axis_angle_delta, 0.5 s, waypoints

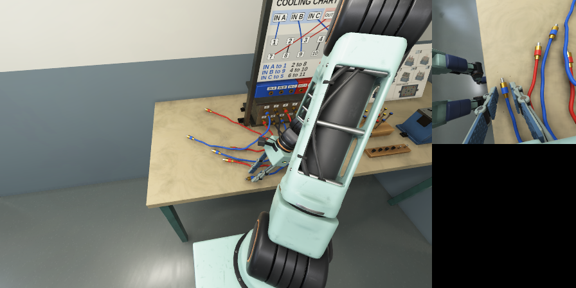R 341 -96 40, -2 42 -91, 100 5 0, 30. Base. Head -9 50. Camera -4 122 690, 63 -10 -77, -16 -99 0

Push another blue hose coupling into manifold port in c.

position: -0.1 0.0 -1.5; rotation: -0.95 -0.27 -0.11 0.3
base: 0.0 0.0 0.0
